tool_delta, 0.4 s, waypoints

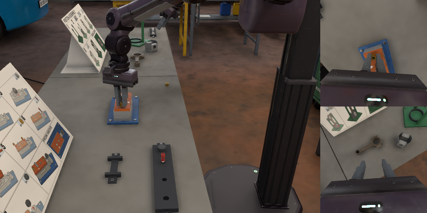R 6 376 1620, -50 84 22, 40 0 92, 45. L -133 497 992, 1 100 -1, -93 1 36, 12. Base. Camera 576, 0 46 89, 100 0 0

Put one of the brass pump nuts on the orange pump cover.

R500500500501500500500 L500501501499500602488 B500500500
